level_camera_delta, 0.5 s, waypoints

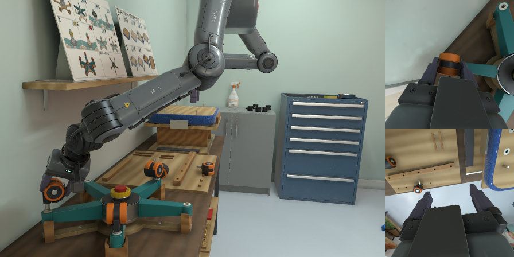R 15 162 1585, 0 100 0, 14 0 99, 94. L -358 328 808, -53 76 37, 83 37 42, 54. Base. Camera 474, 1 19 98, 100 -3 0

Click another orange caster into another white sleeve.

R500500500 L501504501500500500490 B500500500
